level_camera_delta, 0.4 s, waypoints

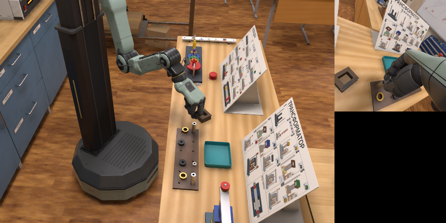R 127 933 1051, 0 100 -1, 73 -1 -68, 5, tips 20 43 148, 31 65 149, 8 68 150, -14 50 70. Base. Camera 1053, 1 66 75, 100 -2 0

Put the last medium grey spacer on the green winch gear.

R508490600501479501495t500510497i499495498m500495498r500501498 B500500500
